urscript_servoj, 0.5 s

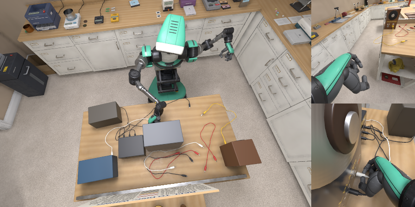R joints 124 25 -102 64 72 -88 144, 753 -198 32, 50 24 -84, -4 -95 -30, 1, tips 17 34 106, 18 56 108, 7 46 62, -10 44 55, -22 42 50. L joints 146 138 -62 132 108 -102 41, 247 453 145, 27 -39 -88, -82 -57 0, 15, tips 17 -26 106, 17 -68 107, 6 -43 75, -10 -40 66, -21 -39 59. Torso joints 102. Base. Camera 1048 -176 1110, -43 0 -90, 11 99 -5
servoj([2.1711, 0.4392, -1.7799, 1.1213, 1.2649, -1.5323, 2.5197]) # right
rq_move(251) # right
set_thumb([0.017, 0.034, 0.106]) # right
set_index([0.018, 0.056, 0.108]) # right
set_middle([0.007, 0.046, 0.062]) # right
set_ring([-0.010, 0.044, 0.055]) # right
set_little([-0.022, 0.042, 0.050]) # right
servoj([2.5472, 2.4103, -1.0797, 2.2959, 1.8821, -1.7815, 0.7081]) # left
rq_move(215) # left
set_thumb([0.017, -0.026, 0.106]) # left
set_index([0.017, -0.068, 0.107]) # left
set_middle([0.006, -0.043, 0.075]) # left
set_ring([-0.010, -0.040, 0.066]) # left
set_little([-0.021, -0.039, 0.059]) # left
set_torso([0.102])
set_base([0.000, 0.000, 0.0000])

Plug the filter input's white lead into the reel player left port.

servoj([2.1460, 0.3532, -1.7752, 0.9679, 1.2654, -1.5327, 2.4951]) # right
rq_move(254) # right
set_thumb([0.021, 0.058, 0.091]) # right
set_index([0.024, 0.033, 0.089]) # right
set_middle([0.007, 0.046, 0.063]) # right
set_little([-0.022, 0.042, 0.051]) # right
servoj([2.5447, 2.4070, -1.0845, 2.2961, 1.8784, -1.7777, 0.7104]) # left
rq_move(216) # left
set_index([0.017, -0.067, 0.108]) # left
set_middle([0.006, -0.044, 0.074]) # left
